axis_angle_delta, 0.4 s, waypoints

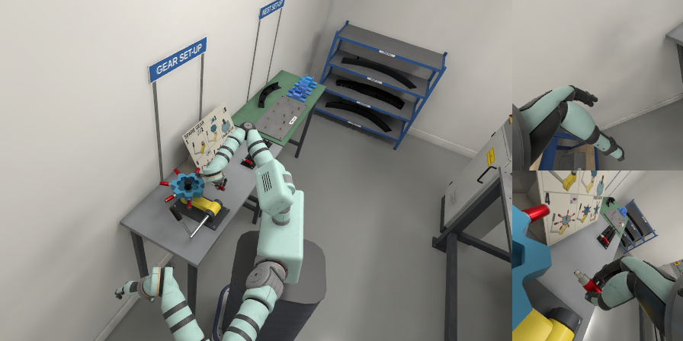R 327 -306 132, -2 4 -100, -36 -93 -3, 13, tips 14 28 103, 18 54 105, 3 53 105. L 478 333 246, 0 0 -100, -100 0 0, 81, tips 13 10 103, 18 -89 104, 3 -89 105. Base. Camera 198 738 1301, -2 -72 -69, -98 -12 15

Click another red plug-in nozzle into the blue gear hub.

right position: 2.0 7.4 0.5; rotation: 0.35 -0.87 0.35 4.3; gripper: 0.0; thumb: 0.1 2.1 -0.8; index: -0.1 -1.2 -0.4; middle: 0.1 -1.0 -0.4
left position: 0.0 0.1 -0.1; rotation: -0.96 -0.06 -0.28 0.1
base: 0.0 0.0 0.0
